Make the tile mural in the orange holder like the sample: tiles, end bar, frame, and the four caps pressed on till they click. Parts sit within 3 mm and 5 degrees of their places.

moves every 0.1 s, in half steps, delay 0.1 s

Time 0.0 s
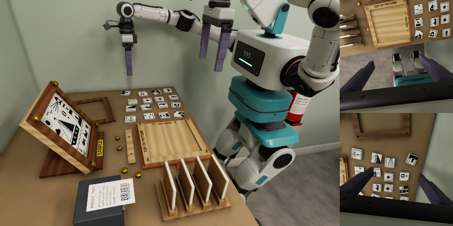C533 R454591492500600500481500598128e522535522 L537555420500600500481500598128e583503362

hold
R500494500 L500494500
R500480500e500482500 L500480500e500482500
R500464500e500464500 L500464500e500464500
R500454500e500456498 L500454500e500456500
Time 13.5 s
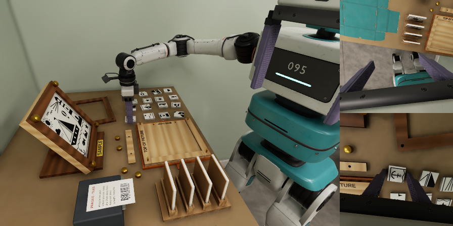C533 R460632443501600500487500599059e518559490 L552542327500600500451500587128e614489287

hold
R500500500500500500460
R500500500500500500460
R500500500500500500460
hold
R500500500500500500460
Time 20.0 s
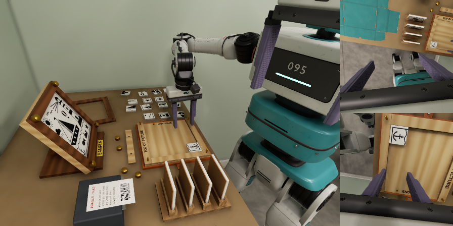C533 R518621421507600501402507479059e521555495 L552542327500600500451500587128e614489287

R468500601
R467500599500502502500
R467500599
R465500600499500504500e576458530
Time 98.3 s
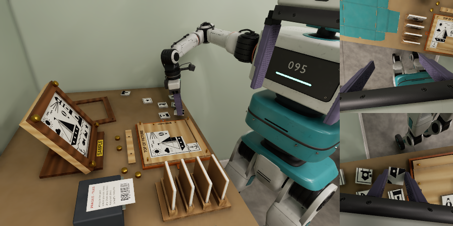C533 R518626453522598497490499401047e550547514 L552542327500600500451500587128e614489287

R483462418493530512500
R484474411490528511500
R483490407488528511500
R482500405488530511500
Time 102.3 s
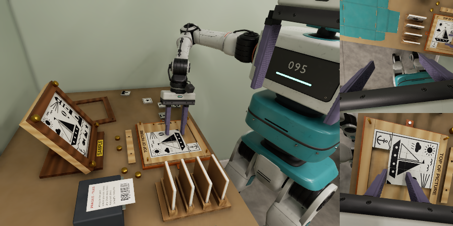C533 R510628412496596474403490478053e528547501 L552542327500600500451500587128e614489287

R504466534504504499500
R506472563507510496500
R506484581509512496500
R507494591509510496500
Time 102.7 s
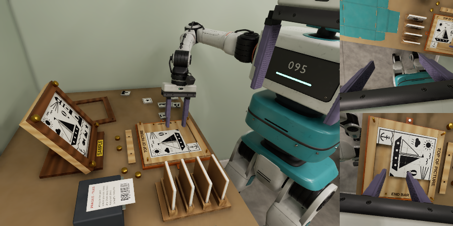C533 R511621419496597476402492481059e535546506 L552542327500600500451500587128e614489287

R508498595511510495500
R508500597511512495500e578500532
R508502597511512495500e579500525
R508502597510510498500e577500520
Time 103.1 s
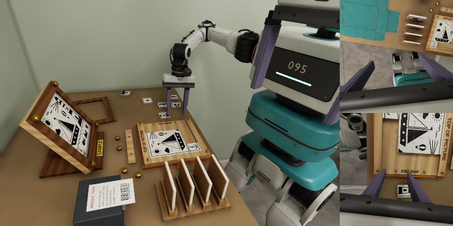C533 R512620439498599484401496489059e552545514 L552542327500600500451500587128e614489287

R508500597510512498500e575496512
R508502597512512497500e566496508
R506506596512512497500e557494504
R505510592512510497500e548492502
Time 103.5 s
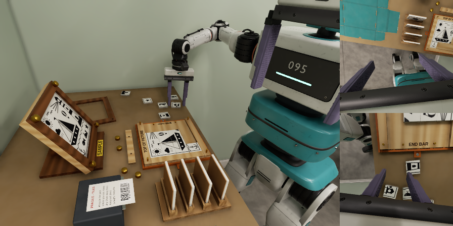C533 R514620461499600491400499498059e569544518 L552542327500600500451500587128e614489287

R506518579512510497500e535492501
R505522559510510499500
R502516531508508500500
hold
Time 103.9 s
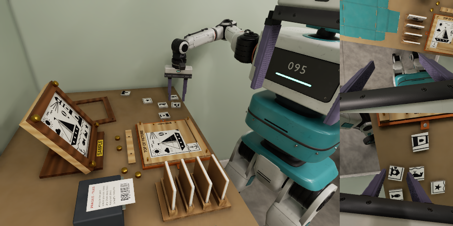C533 R515624478500600498400500506059e578543518 L552542327500600500451500587128e614489287

R500500500
hold
R500502500
R500516500
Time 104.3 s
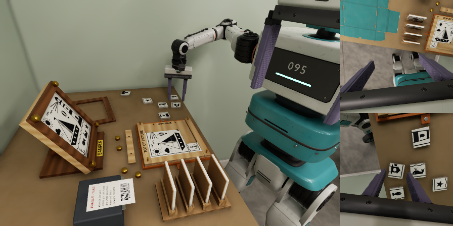C533 R515624479500600500400500507059e578543518 L552542327500600500451500587128e614489287

R500530500
R500530500
R500524498
R500516500
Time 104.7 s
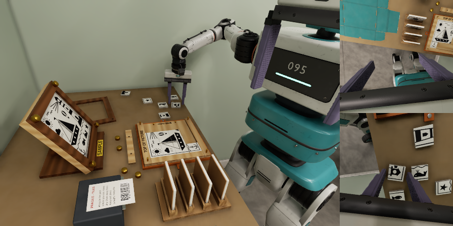C533 R515630479500600500400500507059e576542518 L552542327500600500451500587128e614489287

R500510500
hold
hold
R500500500500498500460
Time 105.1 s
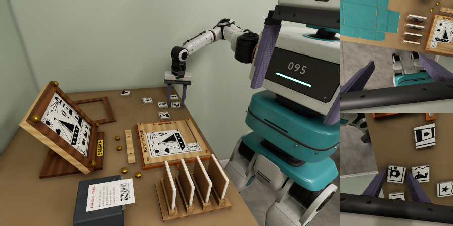C533 R515632479500600500400500507059e575542518 L552542327500600500451500587128e614489287

R500500500500498500460
R500500500500500500460
hold
R500500500500500500460
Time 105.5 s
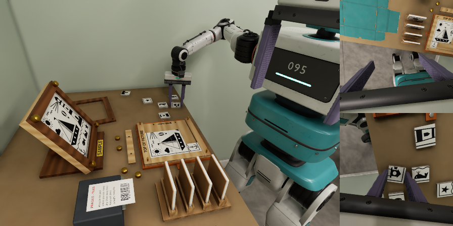C533 R515632479500600500400500507047e575542518 L552542327500600500451500587128e614489287

R502500500500500500490
R502498500500500500490
R500484500500500500490
R497470497e506504500
R488458476498496500500e492512500
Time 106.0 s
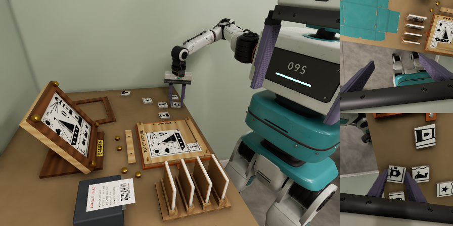C533 R515631479500600500400500507047e576542518 L552542327500600500451500587128e614489287

R474454453499492502500
R465456435499490502500
R460460423499488502500
R457476418499488504500
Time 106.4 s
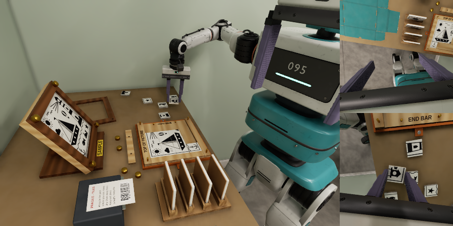C533 R510621470499600499400499502047e569544518 L552542327500600500451500587128e614489287

R456492414499490504500
R454498415499490504500
R454498415499490504500
R456500414499490504500
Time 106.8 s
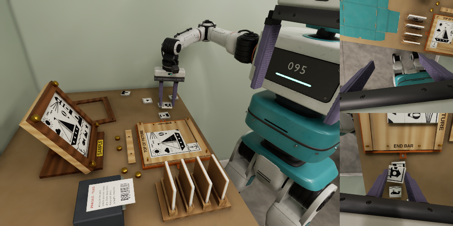C533 R501618451496600499400496493047e547545513 L552542327500600500451500587128e614489287

R453502413499488504500
R453502413499488504500e415502443
R456506416499490504500e423500441
R464514431500490506500e442498449
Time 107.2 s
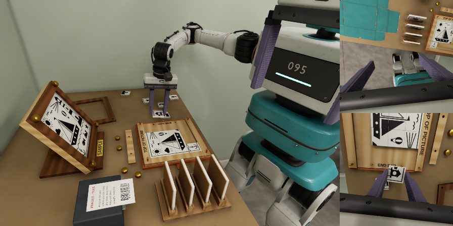C533 R491618432494600499401494485047e527546501 L552542327500600500451500587128e614489287

R473520449499490504500e461504458
R485512473499494502500
hold
R500500500
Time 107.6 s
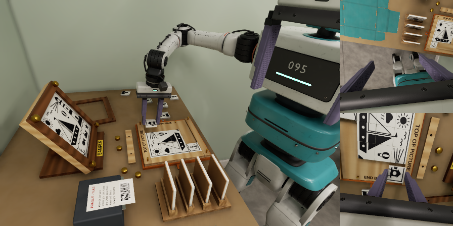C533 R485621421492600498403491479047e518547492 L552542327500600500451500587128e614489287

hold
hold
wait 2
R499500502
hold
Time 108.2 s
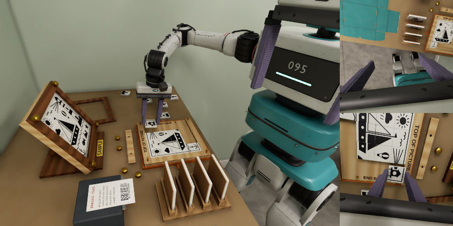C533 R485621421491600498403491479047e518547492 L552542327500600500451500587128e614489287

hold
hold
R502514500500500500504
R501530498
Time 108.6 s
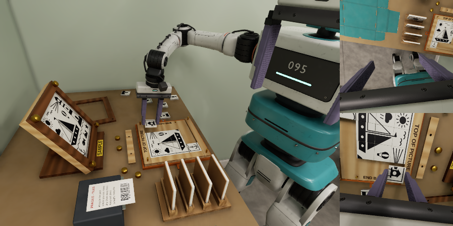C533 R485622421491600498403491479047e518547492 L552542327500600500451500587128e614489287

R501532498
R500522500
R501514498499500502500
R501508496
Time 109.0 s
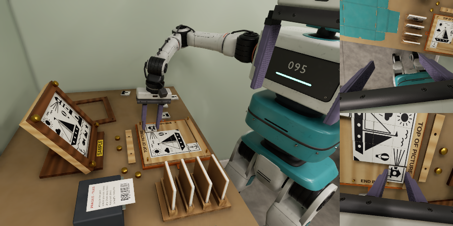C533 R485628421491600498403491479047e517548491 L552542327500600500451500587128e614489287

R501502496
R500500498500500500510
R500500498500500500506
hold
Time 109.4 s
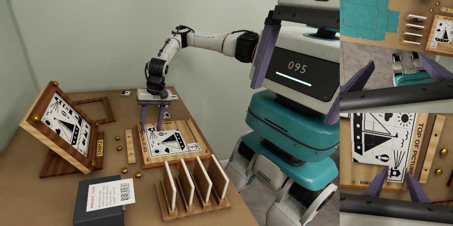C533 R485628420490599498403490479057e517548491 L552542327500600500451500587128e614489287

hold
hold
hold
hold
R496500499
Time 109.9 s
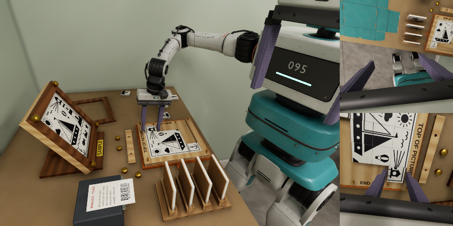C533 R485628420490599498403490479053e517548491 L552542327500600500451500587128e614489287

R491500496
hold
hold
hold
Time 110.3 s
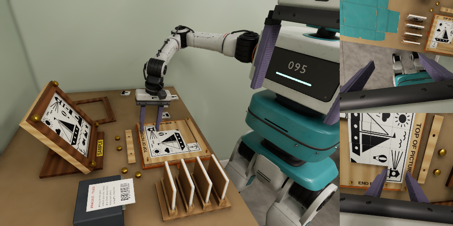C533 R484628419490600498403490479053e516549490 L552542327500600500451500587128e614489287

R500484502
R506468509500498500506
R516464531501498498500
R529470557502496493500
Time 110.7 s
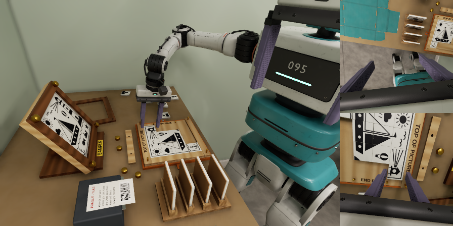C533 R485624421490600498403490478053e517548491 L552542327500600500451500587128e614489287

R536482577502496493500
R541494589500496494500
R543502590500496494500
R542508586502496493500
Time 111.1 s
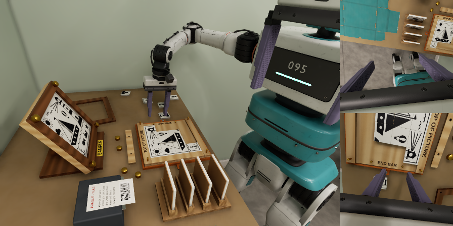C533 R493621438495600498403495475059e530546503 L552542327500600500451500587128e614489287

R535516574504496491500
R526522555502496493500
R514516530501498496500
hold
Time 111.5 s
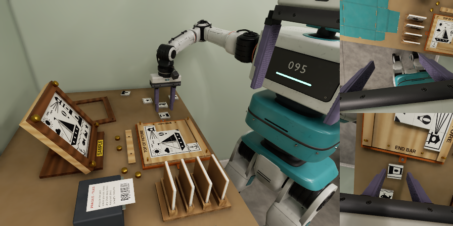C533 R500624453500600499404499472059e544544511 L552542327500600500451500587128e614489287

R500500500
hold
hold
hold
R500516500
